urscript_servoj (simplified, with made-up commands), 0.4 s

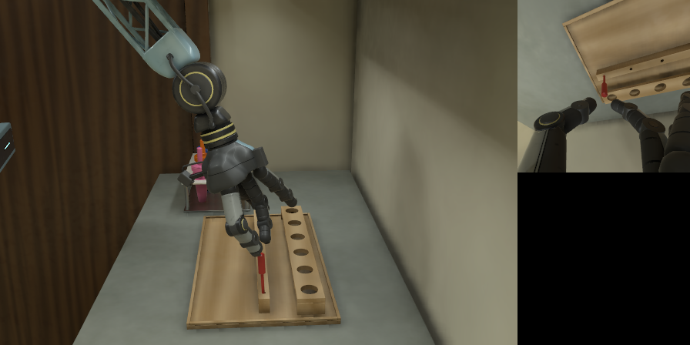R joints 42 35 13 106 -21 20 -73, 686 -395 149, 29 -19 -94, 53 85 0, 24, tips 0 -25 176, 30 125 157, 0 23 179, -30 124 157. Torso joints 568. Camera 508 -1234 570, 20 92 -33, 98 -22 -2
servoj([0.7321, 0.6103, 0.2202, 1.8519, -0.3608, 0.3535, -1.2696])
rq_move(214)
set_thumb([0.000, -0.025, 0.176])
set_index([0.030, 0.125, 0.157])
set_middle([0.000, 0.023, 0.179])
set_ring([-0.030, 0.124, 0.157])
set_torso([0.568])

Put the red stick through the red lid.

servoj([0.7055, 0.6157, 0.1937, 1.8593, -0.3732, 0.3371, -1.2482])
rq_move(220)
set_thumb([0.000, -0.023, 0.176])
set_middle([0.000, 0.020, 0.178])
